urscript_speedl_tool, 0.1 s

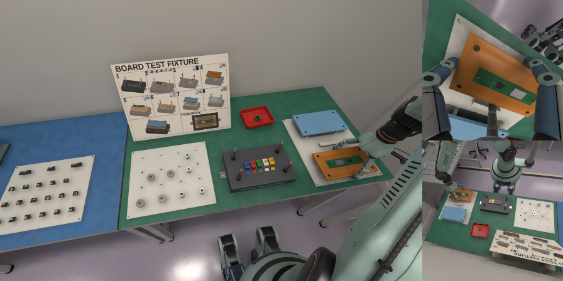R 537 609 323, -1 100 -1, -98 -1 -17, 124, tips 0 -71 146, 60 34 149, -61 34 149. Base. Head -10 56. Camera 643, 0 83 56, 100 0 0

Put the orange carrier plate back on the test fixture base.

speedl(in_tool([-0.003, 0.018, -0.175, 0.00, 0.00, 0.00]), a=5)
rq_move(59)
set_thumb([0.000, 0.000, 0.000])
set_index([0.000, 0.000, 0.000])
set_middle([0.000, 0.000, 0.000])
set_base([0.000, 0.000, 0.00])
set_head([0.00, 0.00])
